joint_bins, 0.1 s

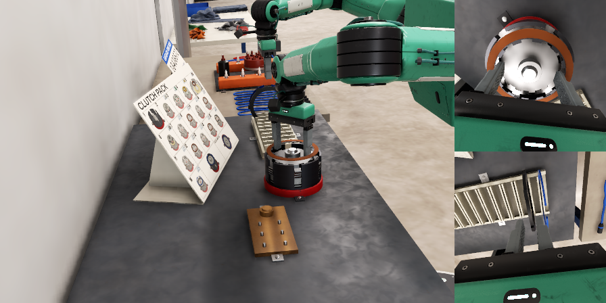R joints 118 71 -115 113 -81 88 -139, 506 -399 1044, -1 1 -100, -1 -100 -1, 19. L joints 102 26 -108 110 -85 74 -54, 507 59 964, 0 0 -100, 70 -71 0, 81. Torso joints 643. Camera 699 1196 1450, -2 -92 -39, -100 5 -7

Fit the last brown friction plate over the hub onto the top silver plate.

125 128 127 128 126 125 128 45 127 128 128 128 127 128 128 196 128
